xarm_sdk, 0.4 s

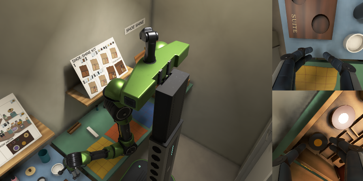R 288 -842 899, 0 0 -100, -70 72 0, 62, tips 0 -40 145, 12 38 146, -12 39 146. L 276 475 942, 0 5 -100, 99 -12 -1, 27, tips 0 23 145, 12 -21 146, -12 -22 147. Base. Camera -427 843 2240, 41 -64 -66, -84 -54 0
right.set_servo_cartesian([287.6, -841.8, 899.0, -179.9, 0.2, -136.0])
right.set_gripper_position(418)
right.move_thumb(0.0, -40.3, 145.1)
right.move_index(11.5, 38.5, 145.9)
right.move_middle(-11.5, 39.1, 146.2)
left.set_servo_cartesian([275.9, 475.2, 941.6, -179.6, -2.7, 83.0])
left.set_gripper_position(184)
left.move_thumb(0.0, 22.9, 145.3)
left.move_index(11.5, -21.2, 146.0)
left.move_middle(-11.5, -21.9, 146.6)
base.move(0.0, 0.0, 0.0)

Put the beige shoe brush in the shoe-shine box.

right.set_servo_cartesian([254.7, -817.1, 944.5, -172.3, 2.3, -139.2])
right.set_gripper_position(443)
right.move_thumb(0.0, -42.5, 145.0)
right.move_index(11.5, 40.4, 145.9)
right.move_middle(-11.5, 41.1, 146.2)
left.set_servo_cartesian([275.9, 475.3, 941.5, -179.6, -2.6, 83.0])
left.move_thumb(0.0, 22.5, 145.2)
left.move_index(11.5, -21.3, 146.0)
left.move_middle(-11.5, -21.2, 146.5)
